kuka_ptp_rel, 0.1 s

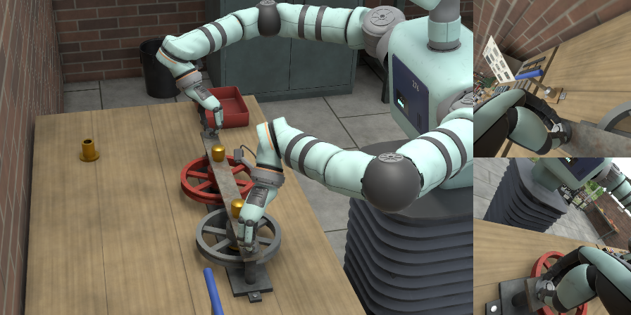R joints 81 59 -68 73 161 -110 -62, 514 -224 111, 0 0 -100, -61 79 0, 12, tips 13 27 104, 18 51 105, 3 53 105. L joints 90 59 -82 111 106 -127 172, 515 221 113, 0 0 -100, -55 -83 -1, 13, tips 14 -27 104, 18 -51 104, 4 -52 105. Torso joints 218. Base. Camera 760 1247 970, -18 -83 -53, -98 21 0

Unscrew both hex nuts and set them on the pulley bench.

R: PTP_REL {A1 -0.29, A2 0.43, A3 0.25, A4 0.50, A5 -0.52, A6 1.20, A7 0.56}
R: GRIP(13.8)
R: SET_index({index_x 0.6, index_y 1.5, index_z 0.0})
R: SET_middle({middle_x -0.8, middle_y 1.5, middle_z 0.1})
L: PTP_REL {A1 -0.66, A2 0.42, A3 0.63, A4 0.86, A5 -1.65, A6 0.63, A7 -1.72}
L: GRIP(14.1)
L: SET_middle({middle_x -0.2, middle_y -1.2, middle_z 0.1})
